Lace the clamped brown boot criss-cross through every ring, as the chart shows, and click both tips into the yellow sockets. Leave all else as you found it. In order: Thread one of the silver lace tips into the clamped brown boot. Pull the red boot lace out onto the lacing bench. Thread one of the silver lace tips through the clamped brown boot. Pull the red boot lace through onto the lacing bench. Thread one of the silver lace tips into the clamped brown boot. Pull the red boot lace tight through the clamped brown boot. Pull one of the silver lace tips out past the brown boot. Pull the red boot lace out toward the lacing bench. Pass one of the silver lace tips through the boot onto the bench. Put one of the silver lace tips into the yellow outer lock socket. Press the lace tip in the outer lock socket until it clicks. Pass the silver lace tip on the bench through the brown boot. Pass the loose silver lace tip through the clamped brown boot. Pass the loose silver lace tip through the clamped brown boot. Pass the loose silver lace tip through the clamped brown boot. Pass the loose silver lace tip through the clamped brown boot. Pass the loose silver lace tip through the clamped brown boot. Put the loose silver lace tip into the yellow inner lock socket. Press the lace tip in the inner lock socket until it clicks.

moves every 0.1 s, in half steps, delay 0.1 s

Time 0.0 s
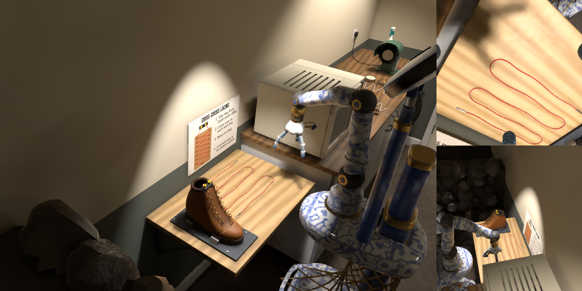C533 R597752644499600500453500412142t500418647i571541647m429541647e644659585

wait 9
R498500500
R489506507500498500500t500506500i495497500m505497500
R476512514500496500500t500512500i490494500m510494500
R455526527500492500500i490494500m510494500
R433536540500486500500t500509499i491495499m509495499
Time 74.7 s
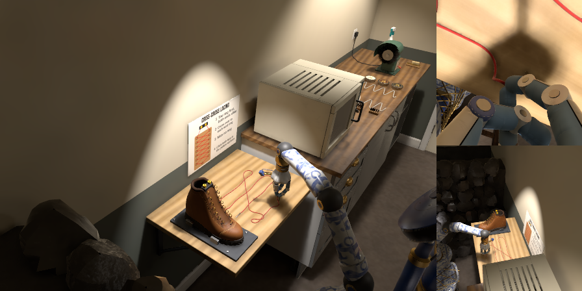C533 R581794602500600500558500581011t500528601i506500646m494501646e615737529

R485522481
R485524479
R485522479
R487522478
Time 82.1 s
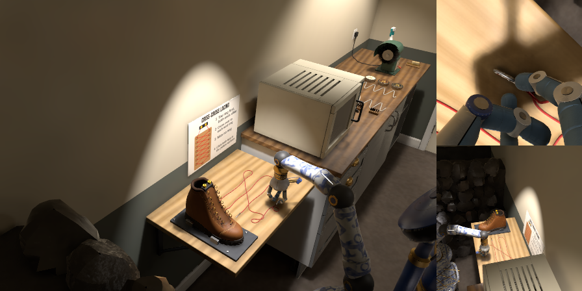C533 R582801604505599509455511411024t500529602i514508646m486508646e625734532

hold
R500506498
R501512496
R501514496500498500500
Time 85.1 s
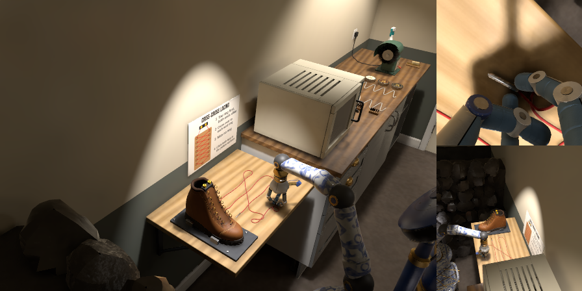C533 R581805603505599509456510411023t500529602i513507646m488508646e626734532

Rm504495500
Rm506497499
Rm507498499
Rm508499498
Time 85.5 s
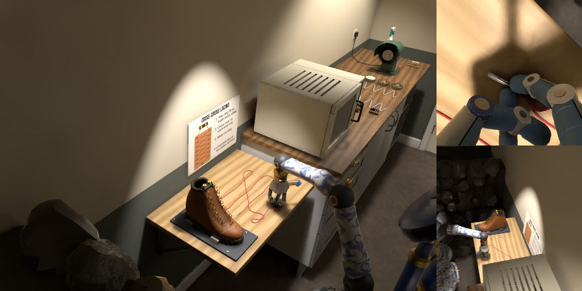C533 R582805603505599509456510411015t500529602i509505646m493503646e626734532

Rt500499498m505500499
Rm504500498
Rm503501498
Rt500499498m501502498
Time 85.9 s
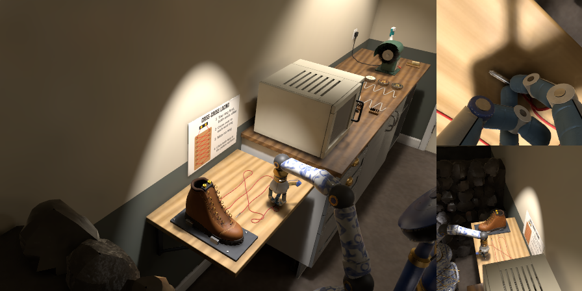C533 R581805603505599509456511411013t500528601i509505646m496502646e626734532

Rt500500499i499500500m499503499
hold
Rm499501499
Rt500500501m500499500
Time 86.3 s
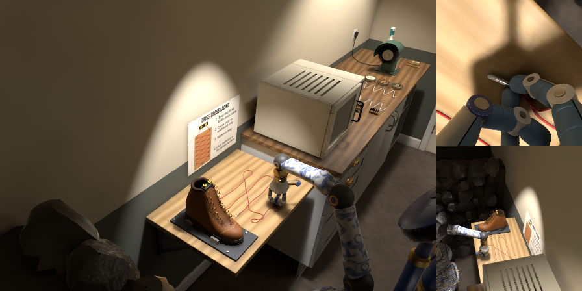C533 R582805603505599509456511411014t500528599i508505646m494505645e626734532

Rt500500502i497499500m496502500
Ri499500500
Rt500500498i501501500m497502500
Ri504503500m499501500
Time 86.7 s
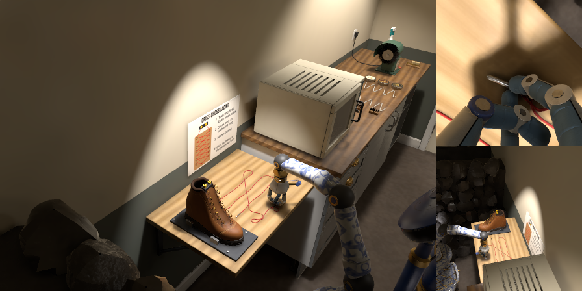C533 R582805603505599509456511411015t500528601i507504646m491506645e626734532

Ri506505501
Ri506505501
Ri507505502
Rt500500501i506503502
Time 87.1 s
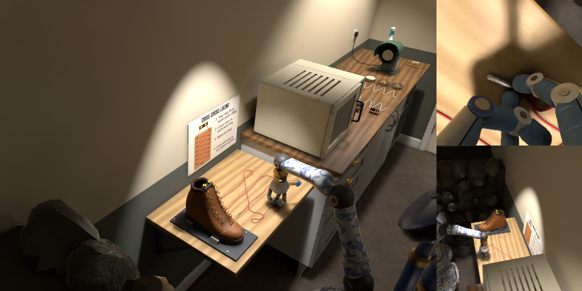C533 R582805603505599509456511411019t500528598i511507646m490507645e626734532

Ri503501502
Rt500500502i498497501
Rt500500502i496495500
Ri496495500
Rt500500498i496495500
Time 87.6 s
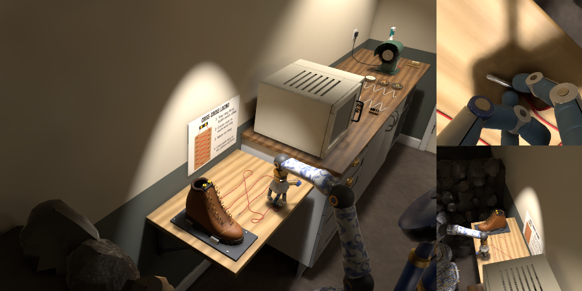C533 R581805603505599509456510411018t500528601i510505647m490507645e626734532

Ri497497500
R500504500i499500500
Ri502504500
R500504502i503507500
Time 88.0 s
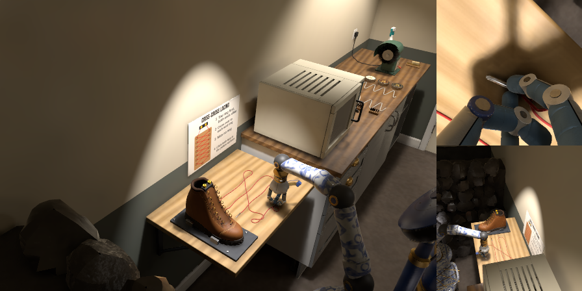C533 R582805603505599509456511411015t500528598i507502646m490507645e626734532

Rt500500501i502508500
Ri502509500
Rt500500502i505509502
Rt500500502i501502502m505496500
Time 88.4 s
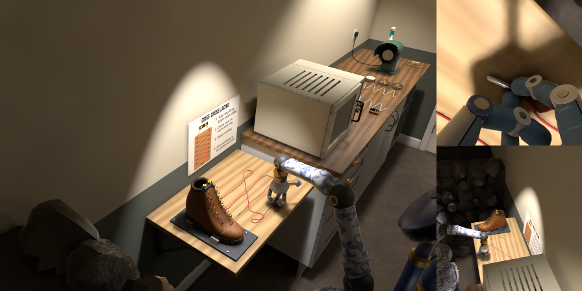C533 R582805603505599509456511411018t500528599i508508645m491507645e626734532

Ri496494500m504495500
Rt500500498i498491500m504494500
R500504500i500489500m504494500
Rt500499498i500489500m505496500
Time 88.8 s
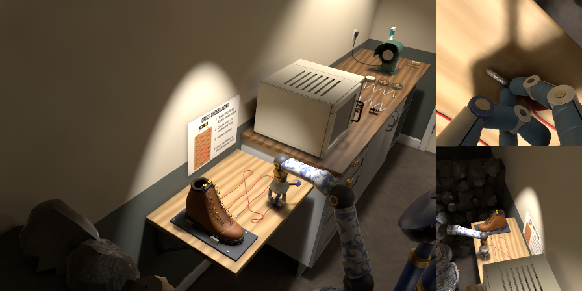C533 R582805603505599509456510411013t500528600i507504645m493501645e626734532

Ri498491499m506500499
Ri496496499m506504499
Rt500500501i493502499m504508499
Ri493507498m501510499
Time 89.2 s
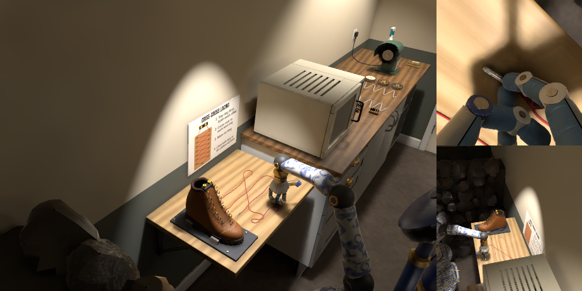C533 R581805603505599509456511411010t500527599i507497646m496499646e626734531

Rt500501502i495508498m500511500
Ri498510500m500511500
Ri499510499
Rt500500498i498508499m502504500
